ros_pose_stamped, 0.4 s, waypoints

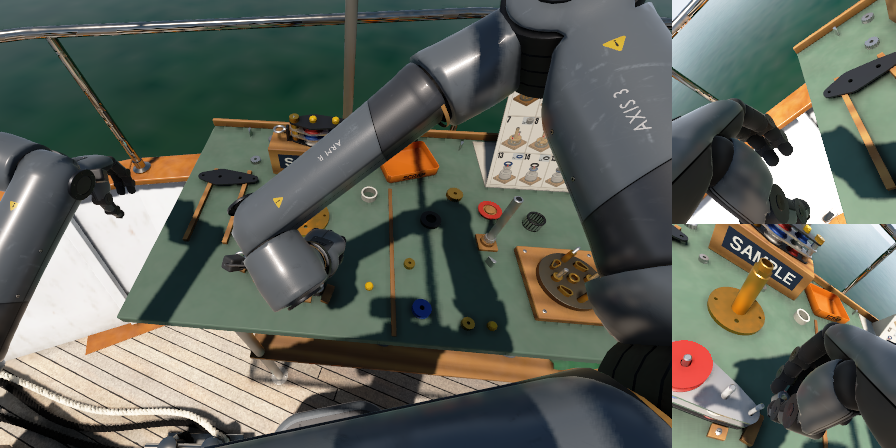R 386 -24 105, 0 0 -100, 86 -51 0, 6, tips 18 38 123, 25 60 124, 6 61 124, -13 42 57. L 590 346 143, -1 2 -100, -100 0 1, 46, tips 17 -15 124, 26 -78 125, 6 -78 125, -13 -40 67. Base. Head -10 54. Camera 123 -12 608, 58 -10 -81, -17 -99 0
right_pose: {position: {x: 0.3855, y: -0.0243, z: 0.1053}, orientation: {x: -0.869, y: -0.495, z: -0.001, w: 0.000}}
right_gripper: {position: 0.0057}
right_thumb: {thumb_x: 0.0175, thumb_y: 0.0381, thumb_z: 0.1232}
right_index: {index_x: 0.0247, index_y: 0.0599, index_z: 0.1243}
right_middle: {middle_x: 0.0056, middle_y: 0.0606, middle_z: 0.1244}
right_ring: {ring_x: -0.0135, ring_y: 0.0421, ring_z: 0.0572}
left_pose: {position: {x: 0.5902, y: 0.3459, z: 0.1432}, orientation: {x: -0.707, y: 0.707, z: 0.009, w: 0.003}}
left_gripper: {position: 0.0463}
left_thumb: {thumb_x: 0.0169, thumb_y: -0.0153, thumb_z: 0.1235}
left_index: {index_x: 0.0264, index_y: -0.0781, index_z: 0.1247}
left_middle: {middle_x: 0.0056, middle_y: -0.0781, middle_z: 0.1248}
left_ring: {ring_x: -0.0131, ring_y: -0.0402, ring_z: 0.0668}
base: {forward: 0.0000, left: 0.0000, turn_left: 0.000}
head: {pan: -0.173, tilt: 0.942}

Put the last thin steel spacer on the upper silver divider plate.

right_pose: {position: {x: 0.3859, y: -0.0200, z: 0.0994}, orientation: {x: -0.869, y: -0.495, z: 0.001, w: -0.003}}
right_gripper: {position: 0.0000}
right_thumb: {thumb_x: 0.0176, thumb_y: 0.0531, thumb_z: 0.1172}
right_index: {index_x: 0.0237, index_y: 0.0512, index_z: 0.1214}
right_middle: {middle_x: 0.0056, middle_y: 0.0510, middle_z: 0.1203}
right_ring: {ring_x: -0.0135, ring_y: 0.0432, ring_z: 0.0562}
left_pose: {position: {x: 0.5897, y: 0.3455, z: 0.1437}, orientation: {x: -0.707, y: 0.707, z: 0.009, w: 0.003}}
left_gripper: {position: 0.0468}
left_thumb: {thumb_x: 0.0170, thumb_y: -0.0150, thumb_z: 0.1236}
left_index: {index_x: 0.0266, index_y: -0.0773, index_z: 0.1247}
left_middle: {middle_x: 0.0056, middle_y: -0.0783, middle_z: 0.1249}
left_ring: {ring_x: -0.0131, ring_y: -0.0402, ring_z: 0.0671}
base: {forward: 0.0001, left: 0.0000, turn_left: 0.001}
